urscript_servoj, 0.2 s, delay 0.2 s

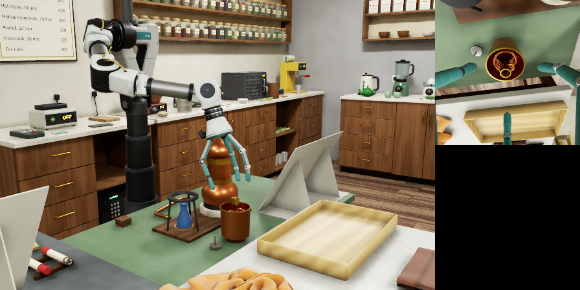R joints 61 36 -74 73 56 -66 -13, 755 -284 912, 33 -1 -94, 58 79 20, 119, tips 0 -66 200, 57 33 200, -57 33 200. Torso joints 502. Base. Camera 1516 -1332 1292, -60 77 -20, 79 61 -1
servoj([1.0666, 0.6282, -1.2946, 1.2725, 0.9687, -1.1553, -0.2340])
rq_move(82)
set_thumb([0.000, -0.066, 0.200])
set_index([0.057, 0.033, 0.200])
set_middle([-0.057, 0.033, 0.200])
set_torso([0.502])
set_base([0.000, 0.000, 0.0000])

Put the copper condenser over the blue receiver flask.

servoj([1.0727, 0.5570, -1.3183, 1.1329, 0.9658, -1.1188, -0.3030])
